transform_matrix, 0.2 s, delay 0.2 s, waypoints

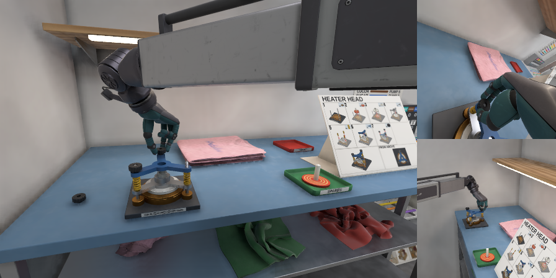R 611 456 116, -1 0 -100, 73 -68 -1, 20, tips 16 29 121, 23 64 122, 6 65 123, -8 28 69, -16 30 60. Base. Camera 68 422 291, 95 -18 -26, -18 -98 2
matrix: 0.684 0.729 -0.011 0.611 0.729 -0.685 0.001 0.456 -0.007 -0.009 -1.000 0.116; gripper: 0.020; thumb: 0.016 0.029 0.121; index: 0.023 0.064 0.122; middle: 0.006 0.065 0.123; ring: -0.008 0.028 0.069; little: -0.016 0.030 0.060
base: 0.000 0.000 0.000

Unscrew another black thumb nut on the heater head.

matrix: -0.151 0.989 -0.001 0.611 0.989 0.151 -0.002 0.456 -0.001 -0.002 -1.000 0.116; gripper: 0.006; thumb: 0.015 0.046 0.115; index: 0.023 0.060 0.121; middle: 0.006 0.056 0.120; ring: -0.008 0.027 0.065; little: -0.016 0.031 0.058
